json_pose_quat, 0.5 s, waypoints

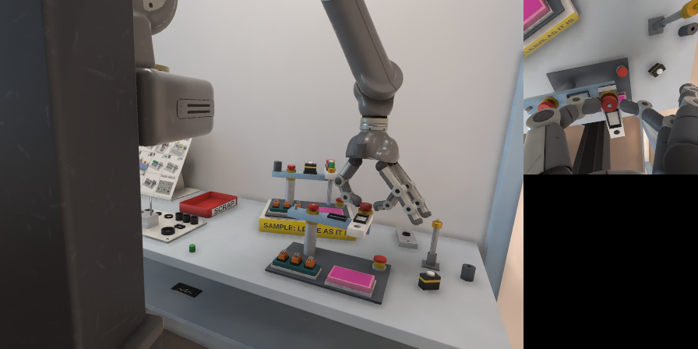R 427 -369 160, -1 -3 -100, -46 -89 3, 29, tips 0 -27 158, 30 116 164, 0 25 160, -30 116 164. Base. Camera -338 -290 385, 95 22 -21, 23 -97 4
{"arm": {"position": [0.427, -0.369, 0.160], "rotation": [0.016, 0.972, -0.236, -0.004], "gripper": 0.029, "thumb": [0.000, -0.027, 0.158], "index": [0.030, 0.116, 0.164], "middle": [0.000, 0.025, 0.160], "ring": [-0.030, 0.116, 0.164]}, "base": [0.000, 0.000, 0.000]}

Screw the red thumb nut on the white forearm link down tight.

{"arm": {"position": [0.430, -0.369, 0.160], "rotation": [0.012, 0.952, 0.304, 0.002], "gripper": 0.028, "index": [0.030, 0.124, 0.157], "ring": [-0.030, 0.124, 0.157]}}
